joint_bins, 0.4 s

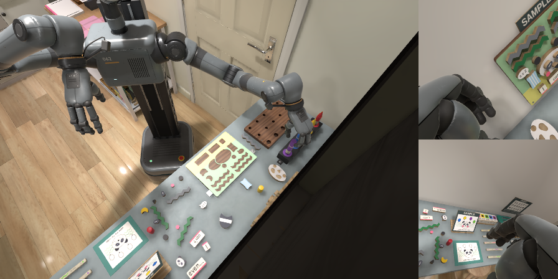R joints 109 52 -58 91 -97 100 -118, 498 2 462, 0 0 -100, 100 0 0, 96, tips 17 -13 122, 29 106 123, 6 107 125, -18 107 121. L joints 11 58 27 91 41 -86 14, 509 657 230, 3 2 -100, -87 -50 -3, 31, tips 17 -23 124, 26 -70 125, 6 -70 124, -13 -40 66. Torso joints 628. Base. Camera 935 311 967, -53 2 -85, 8 100 -3

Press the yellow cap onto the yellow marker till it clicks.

128 128 128 128 128 128 128 255 128 128 128 128 128 128 128 128 128 128 128 128 165 133 99 129 146 128 109 83 128 128 128 128 128 128 128 128 128 128 128 128 128 128 128 128
